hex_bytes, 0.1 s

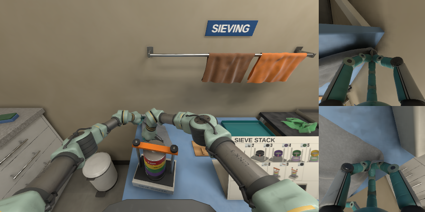R -78 641 455, -20 98 -3, -93 -20 -31, 0, tips 0 -10 145, 5 3 143, -7 4 143. L -133 613 671, 35 66 66, -76 -21 61, 3, tips 0 10 144, 8 -4 144, -8 -4 144. Base. Head 0 36. Camera 1465, 0 59 81, 100 0 0

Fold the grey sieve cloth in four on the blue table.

8087E97FB800800800FFF8008008008008008008008008007F67F27F3800800800FFF800800800800800800800800800800800800800800
